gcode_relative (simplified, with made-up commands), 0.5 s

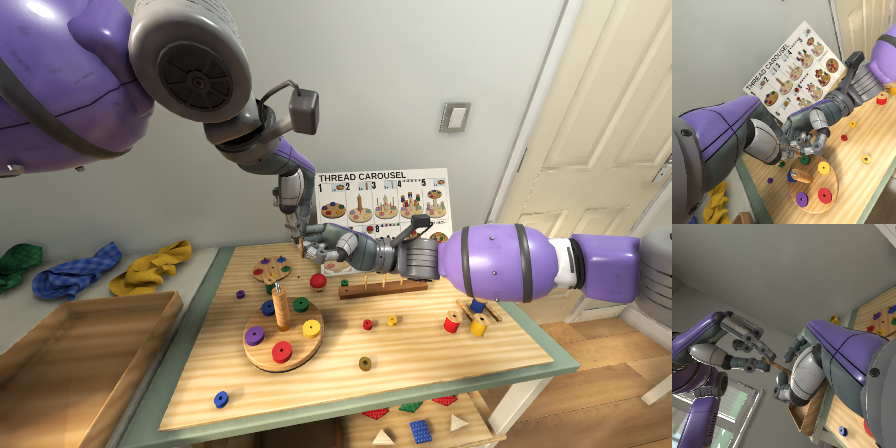R 497 4 260, -49 85 20, 87 50 0, 9, tips 17 29 107, 18 63 108, 7 44 68, -10 41 61. L 501 -2 294, 0 0 -100, -91 42 0, 0, tips 15 -37 125, 16 -55 126, 6 -44 71, -10 -40 63. Base. Head -8 29. Camera 202 -13 459, 87 -13 -48, -15 -99 0

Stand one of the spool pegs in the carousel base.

T1 G91 G1 X2.6 Y-4.2 Z-2.0 A0.0 B0.0 C0.0 S13.1
T1 M100 (middle) 0.0 -0.6 3.3
T1 M100 (ring) 0.0 -0.9 2.3
